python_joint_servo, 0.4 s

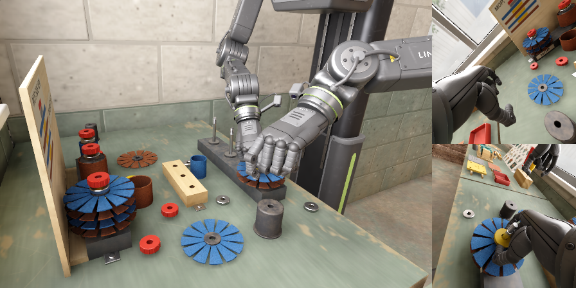R joints 16 7 -69 86 24 -46 15, 291 153 61, -22 15 -96, 57 82 -1, 20, tips 14 16 91, 14 61 91, 6 37 55, -9 35 49, -18 34 44. L joints -20 50 -13 119 3 -47 53, 410 316 151, 17 2 -99, -98 -10 -17, 30, tips 12 -10 91, 13 -69 92, 5 -36 62, -8 -34 55, -18 -33 50. Torso joints 933. Base. Camera 658 595 358, -44 -81 -39, -89 46 4
right.servo_j([0.276, 0.130, -1.212, 1.510, 0.420, -0.810, 0.255])
right.gripper.move(0.020)
right.move_thumb(0.014, 0.016, 0.091)
right.move_index(0.014, 0.061, 0.091)
right.move_middle(0.006, 0.037, 0.055)
right.move_ring(-0.009, 0.035, 0.049)
right.move_little(-0.018, 0.034, 0.044)
left.servo_j([-0.352, 0.878, -0.227, 2.073, 0.058, -0.817, 0.920])
left.gripper.move(0.030)
left.move_thumb(0.012, -0.010, 0.091)
left.move_index(0.013, -0.069, 0.092)
left.move_middle(0.005, -0.036, 0.062)
left.move_ring(-0.008, -0.034, 0.055)
left.move_little(-0.018, -0.033, 0.050)
torso.move(0.933)
base.move(0.000, 0.000, 0.000)

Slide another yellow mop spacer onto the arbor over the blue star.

right.servo_j([0.278, 0.202, -1.170, 1.642, 0.394, -0.881, 0.343])
right.gripper.move(0.024)
right.move_thumb(0.014, 0.013, 0.090)
right.move_index(0.014, 0.064, 0.091)
right.move_middle(0.006, 0.037, 0.056)
right.move_ring(-0.009, 0.035, 0.050)
right.move_little(-0.018, 0.034, 0.045)
left.servo_j([-0.352, 0.878, -0.227, 2.078, 0.057, -0.822, 0.920])
left.move_index(0.013, -0.069, 0.091)
